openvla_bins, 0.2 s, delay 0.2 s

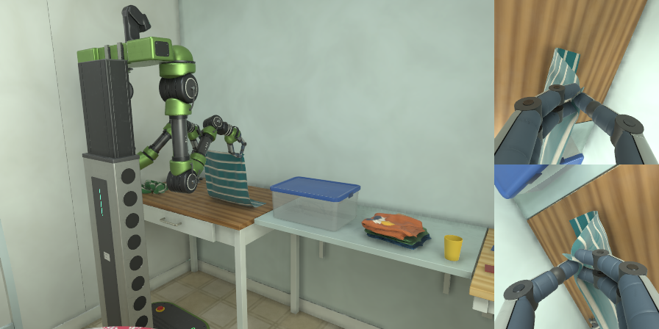R -35 -52 1837, 32 79 52, -76 54 -36, 0, tips 0 -6 141, 12 7 143, -12 6 144. L -254 -84 2022, 32 79 51, 40 -61 69, 0, tips 0 6 145, 12 -5 147, -12 -5 147. Base. Camera 1400, -2 -98 -20

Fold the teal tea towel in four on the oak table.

119 141 120 122 127 134 1 128 128 128 128 128 128 128 128 128 119 141 120 121 127 133 0 128 128 128 128 128 128 128 128 128 128 128 128
